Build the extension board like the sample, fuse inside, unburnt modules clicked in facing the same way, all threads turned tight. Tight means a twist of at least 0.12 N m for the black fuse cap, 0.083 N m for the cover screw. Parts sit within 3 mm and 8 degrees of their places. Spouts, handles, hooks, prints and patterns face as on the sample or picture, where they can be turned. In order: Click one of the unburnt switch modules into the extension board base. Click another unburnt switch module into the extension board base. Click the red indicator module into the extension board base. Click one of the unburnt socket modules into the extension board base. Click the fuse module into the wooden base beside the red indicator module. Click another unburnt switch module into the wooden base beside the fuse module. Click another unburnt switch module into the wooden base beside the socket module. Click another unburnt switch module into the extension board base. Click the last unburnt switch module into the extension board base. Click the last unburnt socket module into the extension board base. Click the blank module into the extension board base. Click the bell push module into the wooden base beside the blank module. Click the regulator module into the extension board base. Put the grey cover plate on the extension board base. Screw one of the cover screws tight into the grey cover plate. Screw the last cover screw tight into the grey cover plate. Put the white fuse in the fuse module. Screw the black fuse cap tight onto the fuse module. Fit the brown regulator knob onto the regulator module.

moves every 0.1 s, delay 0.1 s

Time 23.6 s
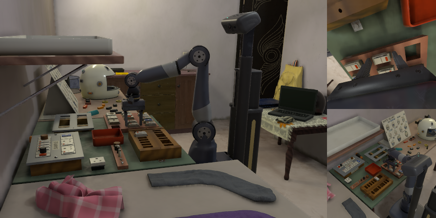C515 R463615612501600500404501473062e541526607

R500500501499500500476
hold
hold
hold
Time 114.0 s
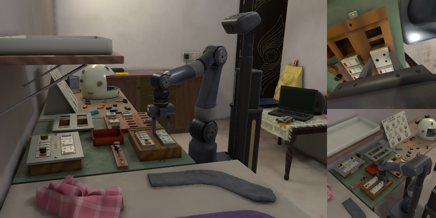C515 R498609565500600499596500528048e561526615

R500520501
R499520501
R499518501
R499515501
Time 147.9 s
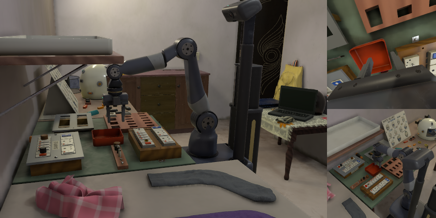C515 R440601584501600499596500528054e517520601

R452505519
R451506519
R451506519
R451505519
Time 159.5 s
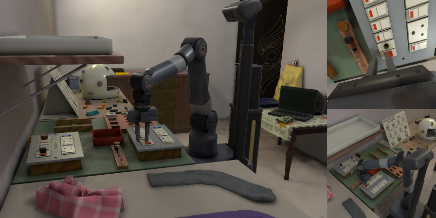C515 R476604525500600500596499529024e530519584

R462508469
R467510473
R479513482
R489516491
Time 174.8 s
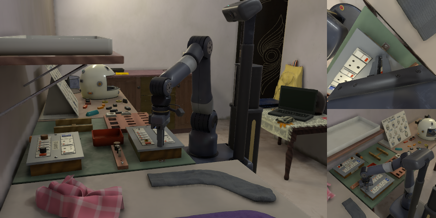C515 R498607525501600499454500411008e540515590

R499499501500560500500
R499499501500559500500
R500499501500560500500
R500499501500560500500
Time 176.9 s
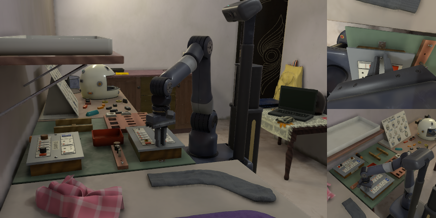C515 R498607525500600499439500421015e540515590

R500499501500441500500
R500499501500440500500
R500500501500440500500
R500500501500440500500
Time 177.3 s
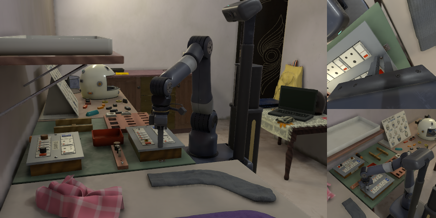C515 R498607525500600499523499403015e540515590

R500499501500440500500
R500499501500440500500
R500500501500441500500
R500500501500441500500
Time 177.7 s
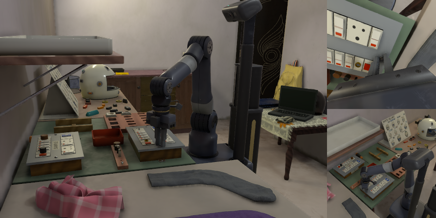C515 R498607525500600499590500457015e540515590

R500499501500441500500
R500499501500439500500
R500500501500440500500
R500500501500440500500
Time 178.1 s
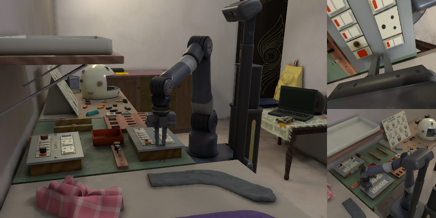C515 R498607525500600499590500543015e540515590

R500499501500440500500
R500499501500440500500
R500500501500440500500
R500500501500440500500
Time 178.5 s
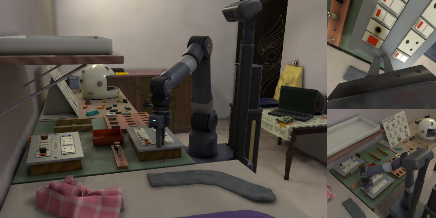C515 R498607525500600500523500597015e540515590

R500499501499441500500
R500499501499440500500
R500500501500454500500
R500500500500477500500
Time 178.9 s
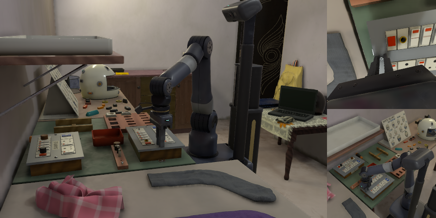C515 R498607525500600499441501580015e540515590

R500499500500494500500
R500499501
hold
R500500501500501500485
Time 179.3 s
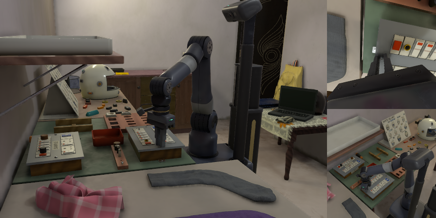C515 R498607525500600500432500573015e540515590

hold
hold
hold
R500499501500513500500
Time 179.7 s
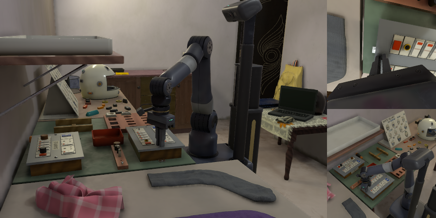C515 R498607525500600500432500573008e540515590

R500499501500537500500
R500499501500553500500
R500499501500559500500
R500499501500560500500
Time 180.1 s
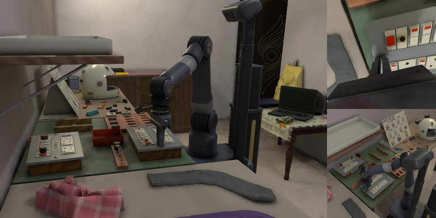C515 R498607525501600500483500599008e540515590

R500499500500560500500
R500499500500560500500
R500499500500560500500
R500499500500560500500
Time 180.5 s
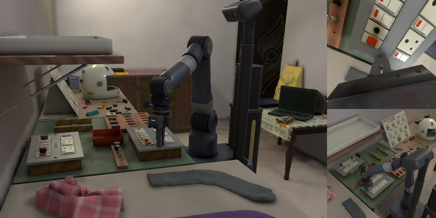C515 R498607525501600500566500575008e540515590

R500499500500560500500
R500499500500559500500
R500499500500559500500
R500499500500559500500
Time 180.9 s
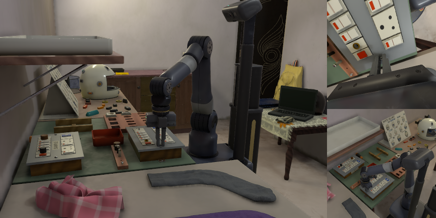C515 R498607525500600500600500496008e540515591

R500499500500560500500
R499499500500560500500
R499499500500560500500
R499499500500561500500
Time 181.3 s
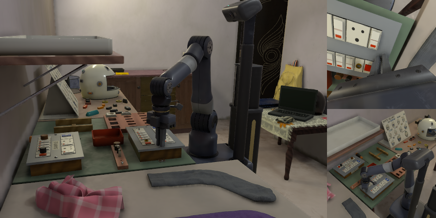C515 R498607525500600500559500420008e540515590

R499499500500560500500
R499499500500559500500
R499499500500559500500
R499499500500560500500
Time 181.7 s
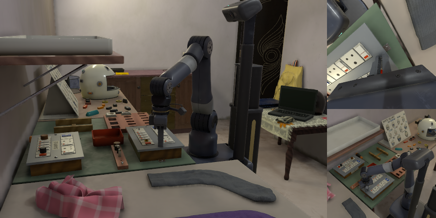C515 R498607525501600499475500403008e540515590

R499499501500560500500
R499499501500559500500
R499499501500559500500
R499499501500559500500
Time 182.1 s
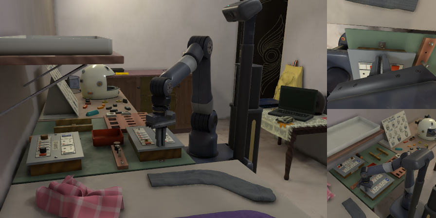C515 R498607525500600499409500459008e540515590

R499499501500559500500
R500499501500546500500
R500499501500523500500
hold
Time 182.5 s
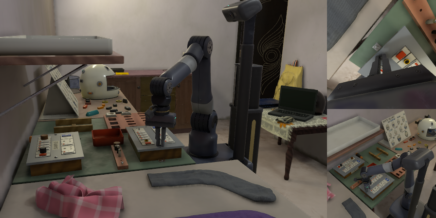C515 R498607525500600499405500532008e540515590

hold
R500499501500500500510
R500499501500500500507
hold
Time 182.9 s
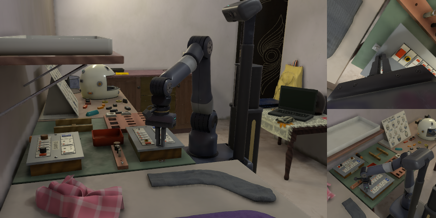C515 R498607525500600500406500534016e540515590

hold
R500500501500495500500
R500500501500475500500
R500500501500453500500
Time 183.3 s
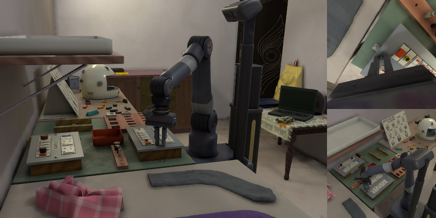C515 R498607525500600500404500527015e540515590

R500499501500442500500
R500499501500441500500
R500499501500440500500
R500500501500440499500
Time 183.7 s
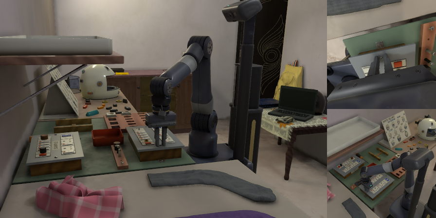C515 R498607525500600500416500446015e540515590

R500500501500440499500
R500499501499440500500
R500499501499440500500
R500500501500441500500
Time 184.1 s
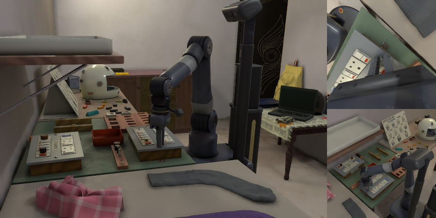C515 R498607525500600499490499400015e540515591

R500500500500441500500
R500499501500440500500
R500499501500440500500
R500500501500441500500
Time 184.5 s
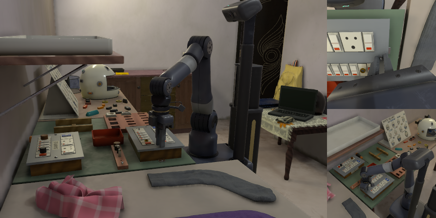C515 R498607525500600500571499429015e540515590

R500500501500439500500
R500499501500440500500
R500499501500441500500
R500500501499441500500
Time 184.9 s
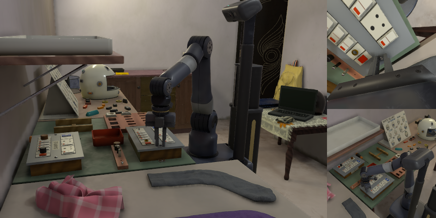C515 R498607525500600500599500512015e540515590

R500500501499441500500
R500499501500440500500
R500499500500440500500
R500500500500441500500
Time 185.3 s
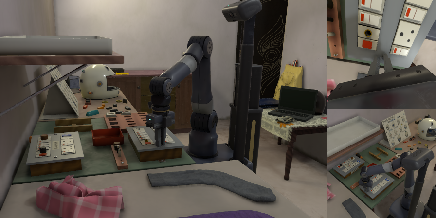C515 R498607525500600500553500585015e540515590

R500500501500441500500
R500499501500440500500
R500499501499439500500
R500500501499444500500
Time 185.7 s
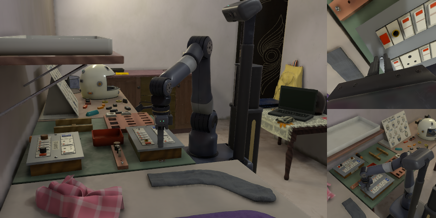C515 R498607525500600500468500595015e540515590

R500500501500465500500
R500499501500488500500
hold
hold
